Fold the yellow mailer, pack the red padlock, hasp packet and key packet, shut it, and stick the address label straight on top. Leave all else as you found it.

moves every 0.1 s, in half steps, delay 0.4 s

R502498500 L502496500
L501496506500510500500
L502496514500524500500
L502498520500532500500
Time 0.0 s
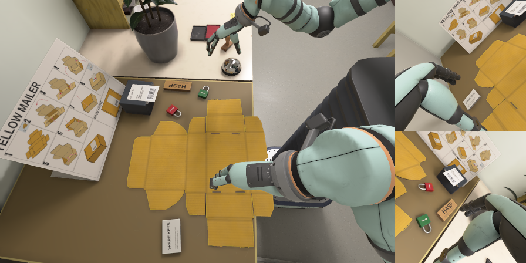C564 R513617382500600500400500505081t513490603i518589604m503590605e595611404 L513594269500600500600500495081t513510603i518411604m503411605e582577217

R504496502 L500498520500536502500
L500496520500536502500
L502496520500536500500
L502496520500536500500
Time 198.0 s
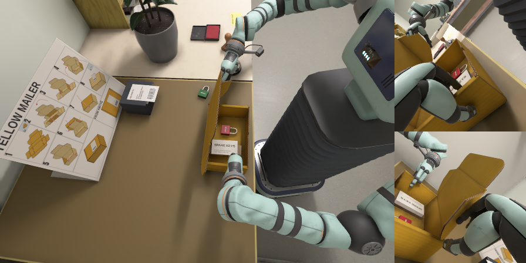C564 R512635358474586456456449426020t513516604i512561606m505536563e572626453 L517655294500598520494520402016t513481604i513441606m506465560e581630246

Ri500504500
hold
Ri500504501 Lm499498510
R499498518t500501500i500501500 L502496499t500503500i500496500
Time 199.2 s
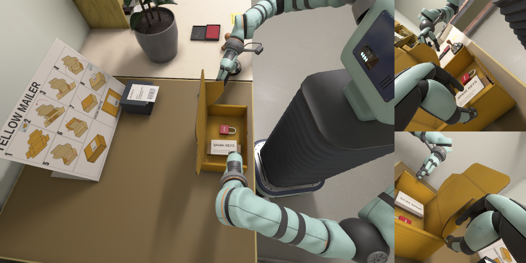C564 R510634360474586456456450425012t513522603i513557604m505536561e574622457 L515645292501598522496522402021t512484604i513436606m504463571e579624242

R505512462521472491500m500501502 L440486439522470502500m500499498
R502510465521472491500t500499500m500501501 L437486459518476503500
R502508465521472493500 L427490492510486503500m500500499
R501518467518474495500 L441494510503494503500
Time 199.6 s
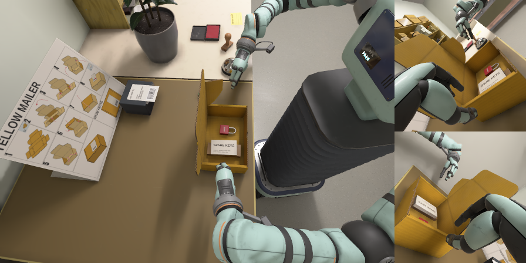C564 R522636361478589459460454421012t513522604i513557605m505536561e577623458 L505636280493593537515537408021t513484604i513436606m505464565e578621241

R500534471516476494500 L472496511499496502500
R502546478514484496500
R504554487507492498500
R505554495
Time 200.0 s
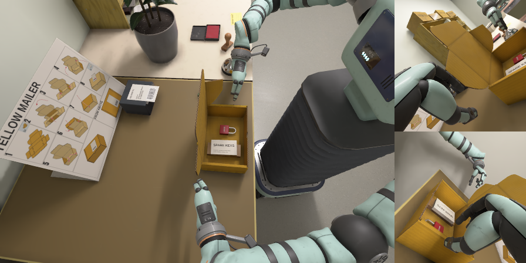C564 R522639352491595471476470408016t513519604i513559605m505536562e563617451 L489633271485587547529550418022t513484604i513436606m505463563e571615246

R504546501
R501532502
R501518502
Rm500499504
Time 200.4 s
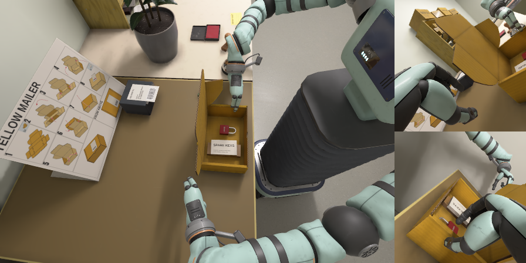C564 R522649348498598479488479403016t513519604i513559605m505536562e559619443 L485633273483587547530550419021t513484604i513436606m505464563e568612248

Rm500499505
Rm500499506
Rm499499507
hold
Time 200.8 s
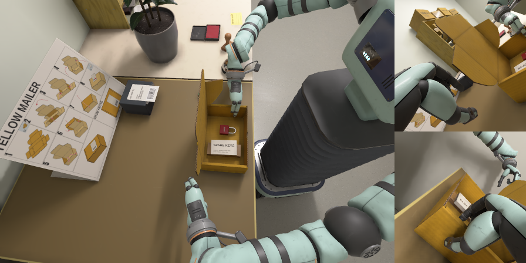C564 R522655347497598479488479403017t513519604i513559605m505537558e560622442 L486633272483587547530550419021t513484604i513436606m505464563e568612248

Rm500499508 L501496504
Rm500499508
Rm500499509
Rm500500509
hold
L501498504
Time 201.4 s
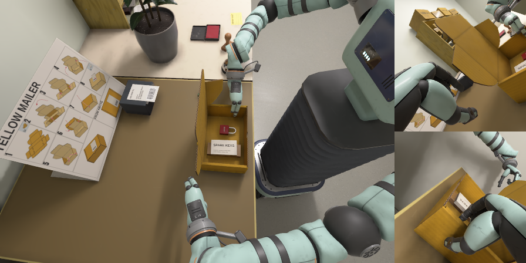C564 R522655347497598479488479403017t513519604i513559605m505537559e560622442 L486633273483587547530550419021t513484604i513436606m505464563e567612248

L503498520
Rm499501509 L505498533500502500500
L505496539
Rm499501510 L508496538
L521498521
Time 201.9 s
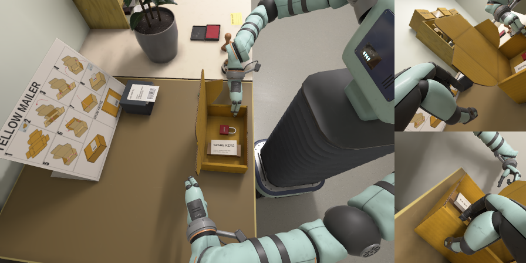C564 R522655347497598479488479403016t513519604i513559605m506536560e560622442 L486633273483587547530550419021t513484604i513436606m505464563e567612248

L536498504
Rm500501511 L544500498
L545502502
Rm500501512 L544502506
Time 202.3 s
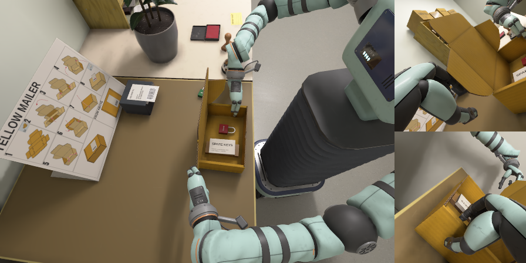C564 R522655347497598479488479403016t513519604i513559605m505536559e560622443 L488633281483587547529550418021t513484604i512437606m505464563e569616249

L542504512
Rm500502511 L540504522
Rm500503511 L534502528i501499499
L525500536
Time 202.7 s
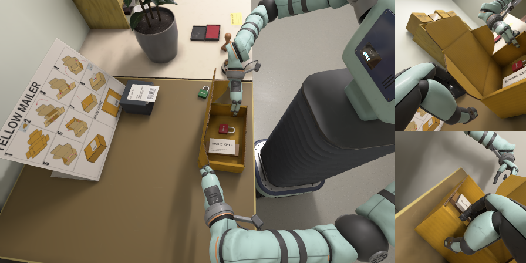C564 R522655347496598479488479403016t513519604i513559605m505535560e560622443 L497634281483587547529550418021t513484604i512437606m505464562e577623244

L515498544
L504494545e495516519
Rm499503510 L498494543i500498501e490512520
L497496526
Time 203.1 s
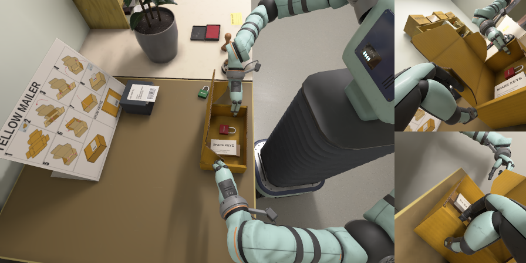C564 R522655347496598479488479403016t513519604i513559605m506535562e560622443 L505635285483587547529550418021t513484604i513438605m505464562e585628242

L499498510i500498501
L499498502
hold
Rm499503509 L497498495t500503500i500495500
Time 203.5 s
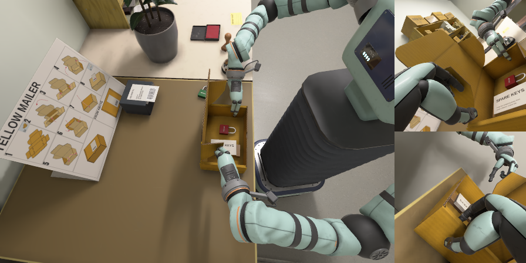C564 R522654347496598479488479403016t513519604i513559605m506535562e560622443 L506634294483587547529550418021t513484604i513437605m505464562e585632245

L493498467t500509500i500489500
Rm499502509 L487496436t500514500i500482499
L487494423t500517500i501476497
L496496428t500518499i501478496
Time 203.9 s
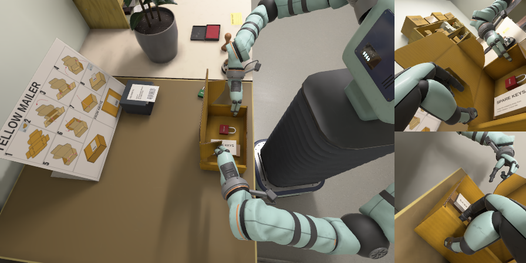C564 R523654347496598479488478403016t513519604i513559605m506536562e560622443 L506634294483587547529550418021t513484604i513437605m505464562e584631245

L528502460t500513499i501483495
L557504496500498500500i500497500
L554486524507492504500i500504502
L534464543514484508500i500506503
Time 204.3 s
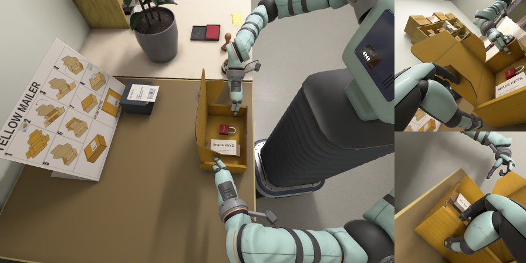C564 R523655347496598479488478403016t513519604i513559605m505536562e560622443 L504633281484586547529550418048t512500605i513415604m505464562e584628242

L514448554518480509500
L501438556520478510500e513532529
L497436555521478512500e504532537
L496436557521476512500e502530538
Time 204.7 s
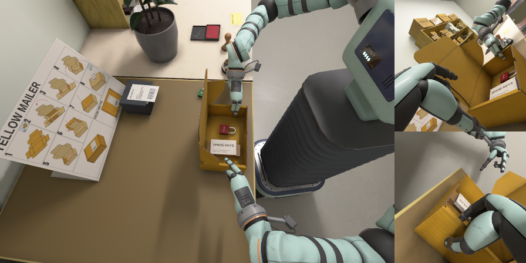C564 R523655347496598479488479403016t513519604i513559605m505536562e560622443 L513632281479584549531553422061t512510603i513408603m505464562e593631237

Rm500501509 L494436557521476512500e495528538
L490438555520478512500e486522542
L471446552514486508500e464506540
L451456548507494504500e444486536
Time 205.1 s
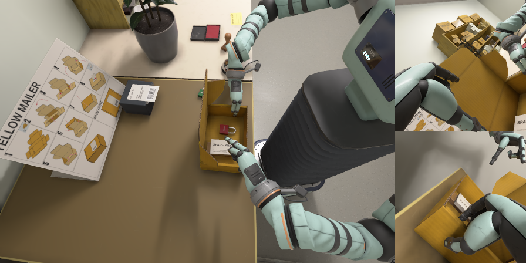C564 R523655347496598479488478403016t513519604i513559605m505536562e560622443 L514618293463574556539567436059t512510603i513413605m505464562e597638242

L441464546e436476534
L443468540
L464480525
hold
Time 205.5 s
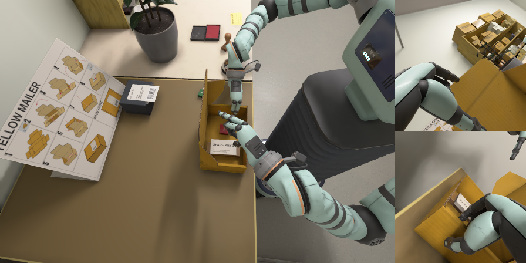C564 R523655347496598479488479403016t513519604i513559605m505536562e560622442 L509606305451565558541576450059t512510603i513413605m505464562e593642251

hold
hold
hold
hold
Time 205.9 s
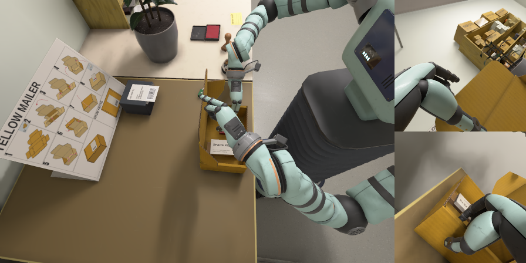C564 R523655347496598479488478403016t513519604i513559605m505536562e560622442 L499600312451564559541577451059t512510603i513413605m505464562e581637256

L497500497
hold
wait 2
L496508501
L494516500
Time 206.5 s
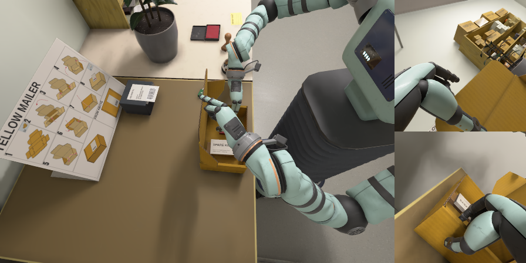C564 R523655347496598479488479403016t513519604i513559605m505536562e560622443 L499601312451564559541577451059t512510603i513413605m505464562e581636256

L494518500
L498518501
Rm499501508 L515512500
L532506497i499498499
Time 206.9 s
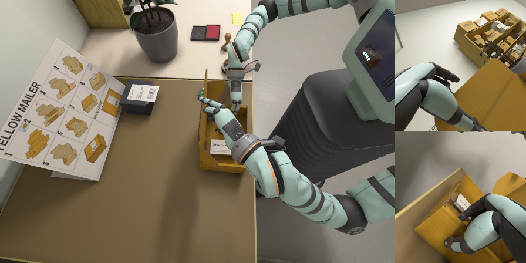C564 R523655347496598479488479403016t513519604i513559605m505536562e560622443 L498602312451564558541577451059t512510603i513413605m505464562e581637257

L539508495502500501500
L538512496
L534518497502500501500e536524504
L530526496501500502500
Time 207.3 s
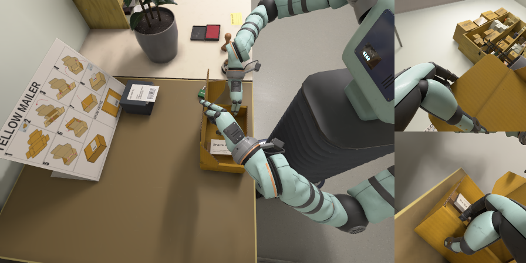C564 R523655347496598479488479403016t513519604i513559605m505536561e560622442 L500605311450564559541577451060t512510603i513412604m505464562e584639257

L526532497501500502500
Rm500501508 L521538498502500501500
L515546500i500508504
L508550502501500498500i500513506
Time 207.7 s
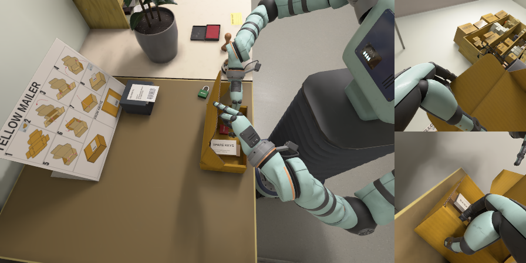C564 R523655347496598479488479403016t513519604i513559605m505536562e560622442 L509608310449562560540578453062t512510603i512408603m505464562e591643256

Rm501500508 L499554504501500498500i500518508
L493554504i500521508e521518521
L489548503500500500500i500515505
L487544502i500512503
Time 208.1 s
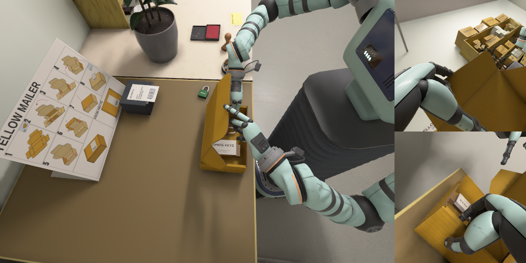C564 R523654347496598479488479403016t513519604i513559605m505536562e560622442 L514614310448559561538581455067t512510603i513398597m505464562e600648257

L485542502500500500500
L485540502500500500500i499506502
L487526501500500500500i499504501
Li499503501
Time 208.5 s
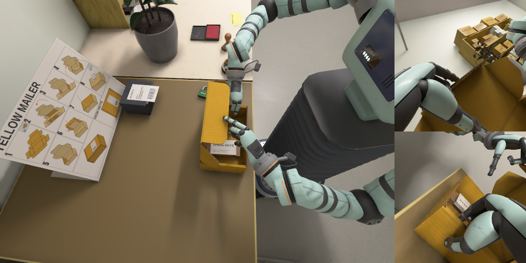C564 R522655347497598479488479403016t513519604i513559605m506536561e560622442 L513625310447558562537582456059t512510603i514414605m505464562e606653262

Rm499501509 Li499503501
Li499503501
L498494499i499502501
L504464493
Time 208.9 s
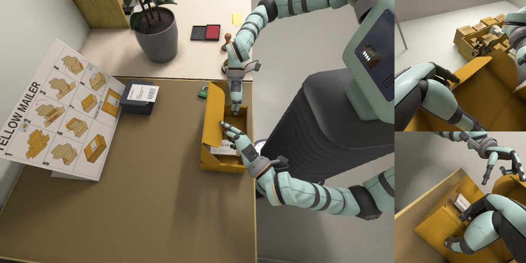C564 R522655347497598479488479403016t513519604i513559605m506536561e560622442 L511631311447557563536582456058t512510603i513415605m505464562e607654265

L509434484499500498500i499501500e482484470
L505420476493500494500i499499500
L496420470487500488500i499498499
Rm499501508 L491430466480500482500i499496499
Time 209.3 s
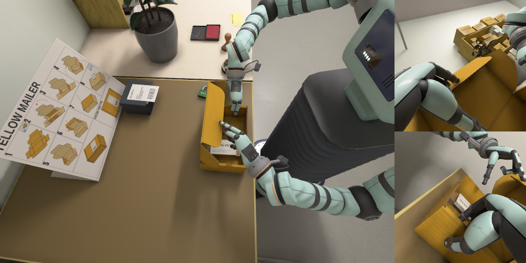C564 R523655347497598479488479403016t513519604i513559605m506536561e560622442 L511629311447557563537582456058t512510603i513415605m505464562e606654265

L483442466475502478500i500496499
L470460473476508476500
L460478478477514477500
L455490483479518479500
